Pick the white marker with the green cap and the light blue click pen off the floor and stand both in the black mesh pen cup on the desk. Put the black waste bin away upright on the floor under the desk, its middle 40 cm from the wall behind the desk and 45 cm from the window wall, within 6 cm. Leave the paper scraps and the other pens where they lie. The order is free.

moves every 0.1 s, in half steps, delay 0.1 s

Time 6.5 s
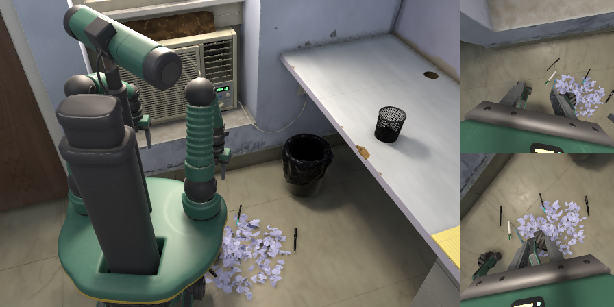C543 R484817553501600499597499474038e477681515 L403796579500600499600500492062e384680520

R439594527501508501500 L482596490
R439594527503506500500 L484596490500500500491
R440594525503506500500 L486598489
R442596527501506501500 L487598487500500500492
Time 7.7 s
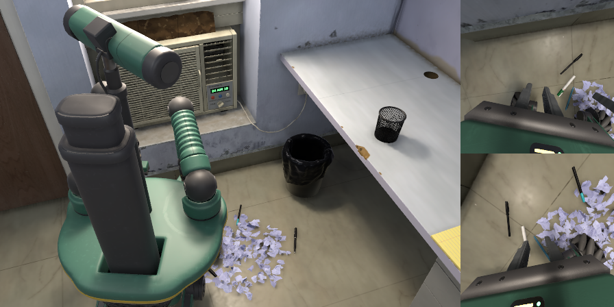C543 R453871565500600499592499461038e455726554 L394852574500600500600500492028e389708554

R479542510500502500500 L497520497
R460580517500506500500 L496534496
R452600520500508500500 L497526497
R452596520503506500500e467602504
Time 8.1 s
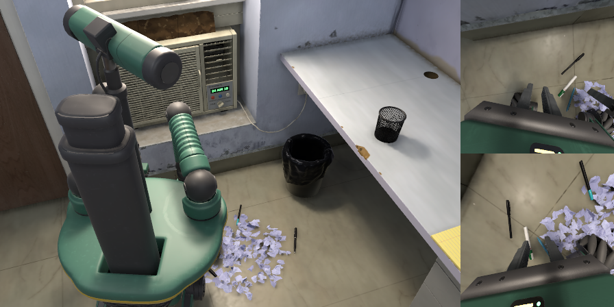C543 R448880567500600499591499459038e451735556 L394856573500600500600500492024e390711556

R460576514503506500500
R472552511
R486524506501502501500
R496506501
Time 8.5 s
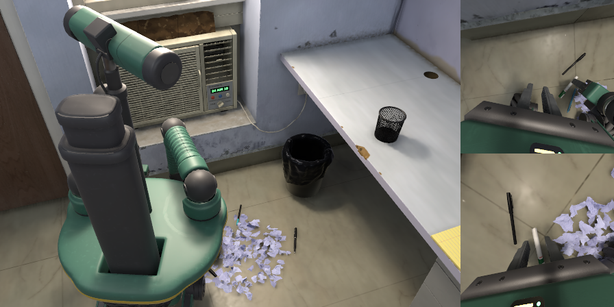C543 R440897571501600499590499455038e445753556 L394857573500600500600500492024e390712556

hold
hold
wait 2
R499496501 L500496500
R500494503 L500494500
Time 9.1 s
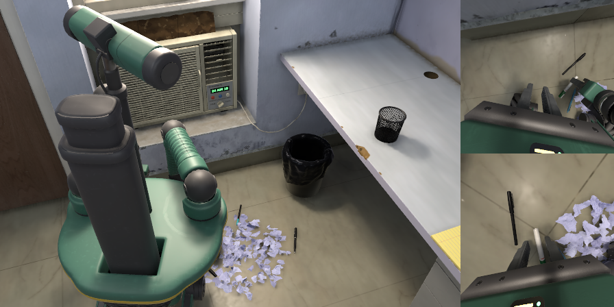C543 R440899571500600500589500455038e445754556 L394857573500600500600500492024e390712556

hold
R501496499
hold
hold
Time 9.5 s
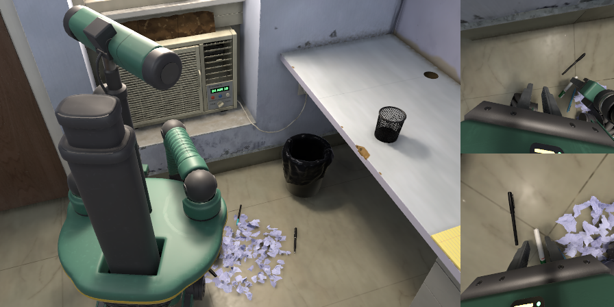C543 R440898571500600500589500455038e445753556 L394856573500600500600500492024e389712556

R501500501
R503504503500502500500
R504506504
R504508504
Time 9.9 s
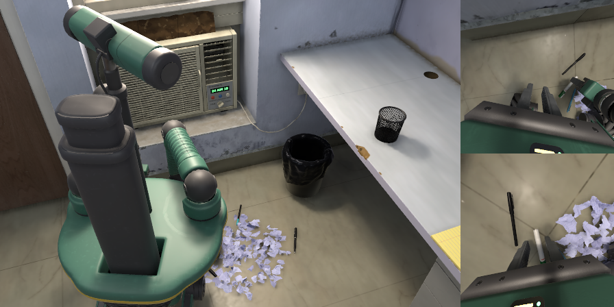C543 R440899571500600500589500455038e445754556 L394856573500600500600500492024e389712556

R503508503501502501500
R503508503
R503508500
R501508499
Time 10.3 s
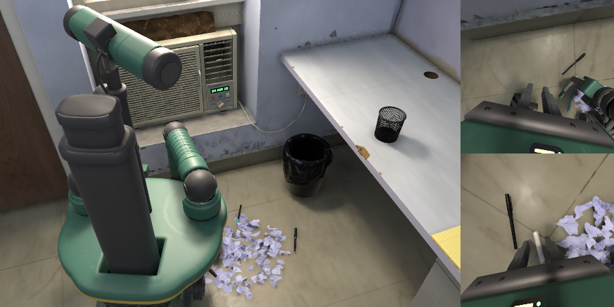C543 R441901572500600500589500454038e446756556 L394856573500600500600500492024e389712556

R500508500
R499508501
R500508500
R500508500
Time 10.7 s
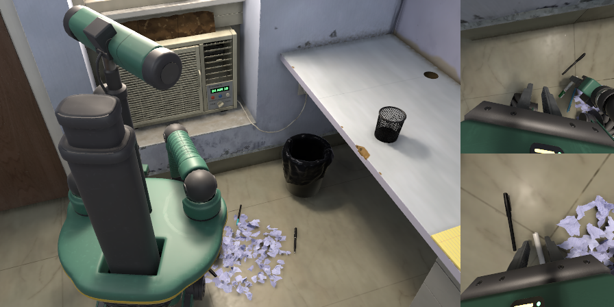C543 R441904572500600500589500454038e446759556 L394856573500600500600500492024e389712556

R500508500
R500506500
R500506500
R500506500
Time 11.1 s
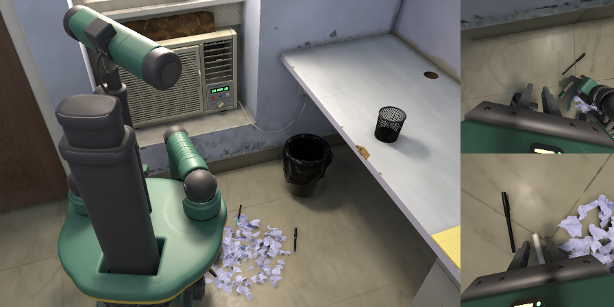C543 R441906572500600500589500454038e447761556 L394856573500600500600500492024e389712556

R500506500
R500504500
R500504500
R500506500
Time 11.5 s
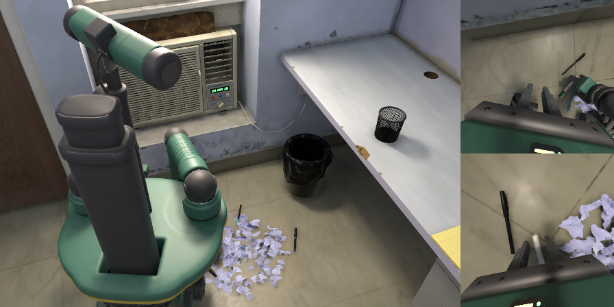C543 R441907572500600500589500454038e447763556 L394857573500600500600500492024e389712556

R500506500
R500504500
R500498500
hold
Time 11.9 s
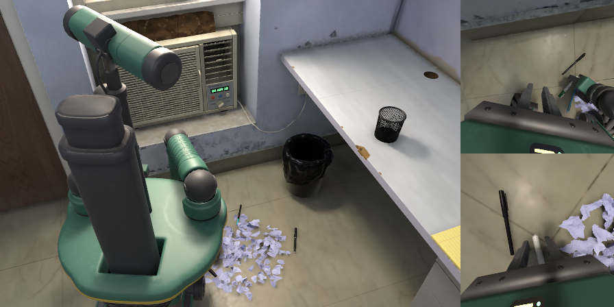C543 R441908572500600500589500454038e446764556 L394857573500600500600500492024e390712556

hold
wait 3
R500498500500500500462
R499498501
hold
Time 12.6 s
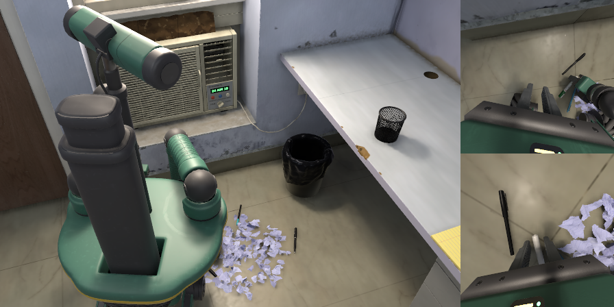C543 R441908572500600500589500454026e446764556 L394856573500600500600500492024e389712556

hold
hold
R500494500
R500474500
R500448500
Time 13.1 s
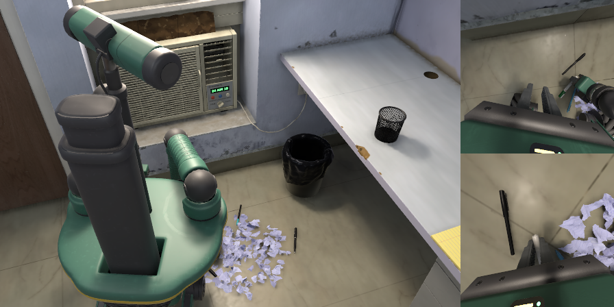C543 R441908572500600500589500454013e446764556 L394857573500600500600500492024e389712556

R504422499
R513406499500502500500
R530390499499506499500
R547378496499510499500
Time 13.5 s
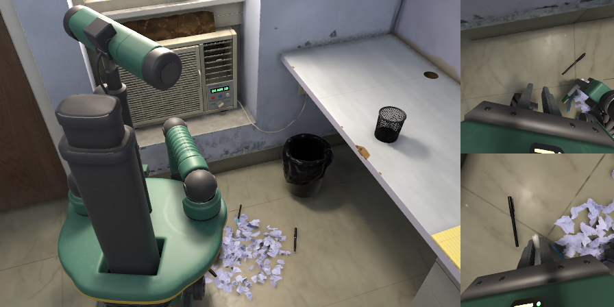C543 R442894572500600501588501453013e447749556 L394857573500600500600500492024e389712556

R559372497499510499500
R565370500499510499500
R568372503499512496500
R569374505500512492500 L504498499
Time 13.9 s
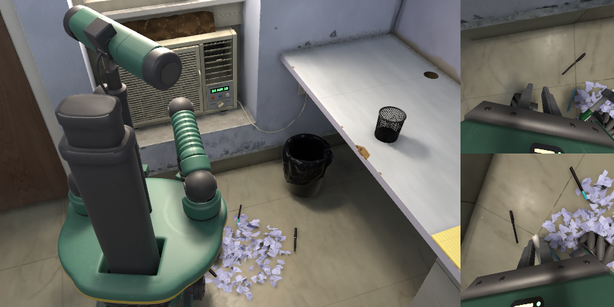C543 R453868572500600501585500448013e456723553 L394857573500600500600500492024e389712556

R572374505503512486500 L518508493499500501500
R576374506507512482500 L537518486497500500500
R579376509507512479500 L561532479494500500500
R581376510509512477500 L579542472493498501497
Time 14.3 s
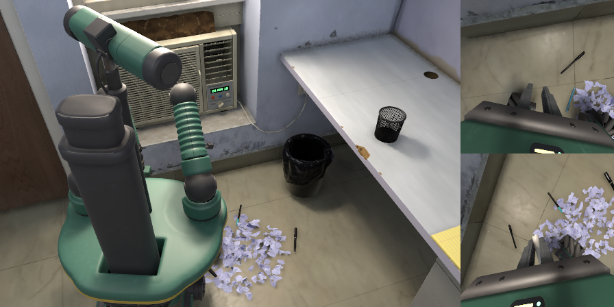C543 R468842573509600504580496440013e459701540 L398859572500600499600500492024e393714557

R583376510509512477500 L589548468492498500500
R579384509509510477500e499450428 L584544471492498500500
R551426506504508484500e512470458 L554528480
Re517490489
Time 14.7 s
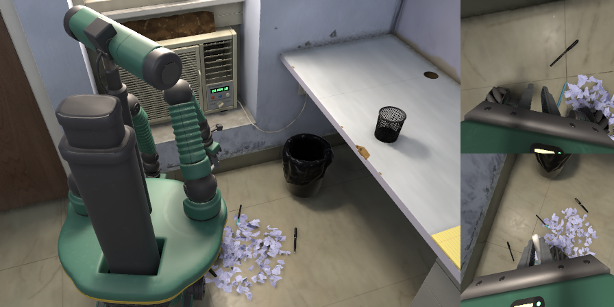C543 R485817575523597509574489434013e459687523 L415869566499600492600500493021e407724557

R504494501e521498502
R508486500501500496500e524492496 L506500497
R540442503506504489500 L537520486497500500500
R561412505509508486500 L561536476494500500500
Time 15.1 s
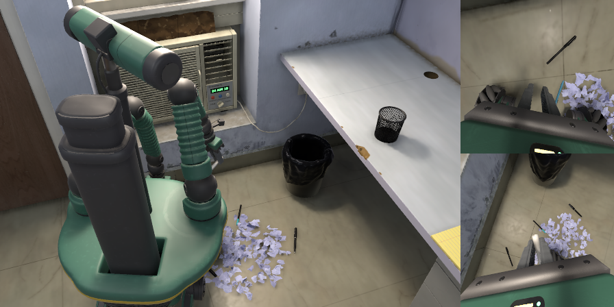C543 R488813575527596510572486432013e463685521 L418870565499600492600500493021e409726556

R545436503506506489500 L544526482e520534500
R517474500 L516506493e490512510
L501498499e477502514
R499496499500500500500 Le473502515
